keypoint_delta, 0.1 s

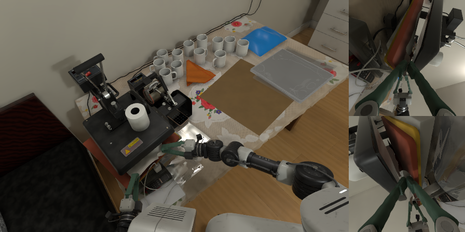R -143 885 460, -95 24 21, 19 96 -22, 0. L -267 878 322, 0 17 99, -10 -98 17, 1. Camera 1779, -9 80 59, 99 11 0

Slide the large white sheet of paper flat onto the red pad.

R501501506501500502501500502 L496499507502504500502496502
